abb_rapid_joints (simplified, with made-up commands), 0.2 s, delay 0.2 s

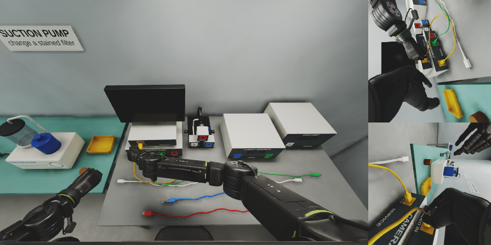R joints 41 -3 -87 77 -6 -42 -4, 461 215 980, 76 2 -65, -3 100 -1, 0, tips 13 31 104, 14 46 105, 5 37 56, -8 34 51, -18 33 46. L joints -66 60 15 133 -34 -26 25, 327 367 1023, 58 49 -64, -65 76 0, 16, tips 13 -19 105, 13 -60 105, 6 -37 62, -8 -34 55, -18 -33 50. Torso joints 923. Base. Head 0 50. Camera 129 3 1589, 65 0 -76, 0 -100 0
T_ROB_R: MoveAbsJ [41.2,-2.6,-86.6,77.4,-5.9,-41.7,-4.5], v10, fine, tool0;
T_ROB_R: g_MoveTo 0.0;
T_ROB_R: Set_thumb [13.0,30.5,104.3];
T_ROB_R: Set_index [14.3,45.9,105.2];
T_ROB_R: Set_middle [5.5,36.5,56.4];
T_ROB_R: Set_ring [-8.2,33.6,51.0];
T_ROB_R: Set_little [-17.6,33.0,46.3];
T_ROB_L: MoveAbsJ [-66.2,60.3,14.7,132.5,-34.2,-26.0,25.1], v10, fine, tool0;
T_ROB_L: g_MoveTo 16.3;
T_ROB_L: Set_thumb [12.7,-19.2,104.6];
T_ROB_L: Set_index [12.5,-59.6,105.4];
T_ROB_L: Set_middle [5.6,-36.6,61.8];
T_ROB_L: Set_ring [-7.9,-34.0,55.3];
T_ROB_L: Set_little [-18.0,-33.0,49.9];
Set_torso [923.0];
Set_base [0.0,0.0,0.0];
Set_head [0.0,49.8];

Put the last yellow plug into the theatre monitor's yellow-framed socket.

T_ROB_R: MoveAbsJ [41.8,-2.7,-86.4,76.9,-5.1,-41.4,-4.8], v20, fine, tool0;
T_ROB_R: Set_thumb [13.9,43.6,99.7];
T_ROB_R: Set_index [16.1,34.7,100.9];
T_ROB_R: Set_middle [5.5,37.6,52.6];
T_ROB_R: Set_ring [-8.1,34.6,48.0];
T_ROB_R: Set_little [-17.7,34.0,43.9];
T_ROB_L: MoveAbsJ [-66.1,60.4,14.6,132.5,-34.1,-26.1,25.1], v10, fine, tool0;
T_ROB_L: g_MoveTo 16.6;
T_ROB_L: Set_thumb [12.6,-19.1,104.7];
T_ROB_L: Set_index [12.4,-59.3,105.4];
T_ROB_L: Set_middle [5.5,-37.0,61.3];
T_ROB_L: Set_ring [-7.9,-34.1,55.3];
T_ROB_L: Set_little [-17.6,-33.3,49.3];
Set_base [0.1,0.0,0.0];
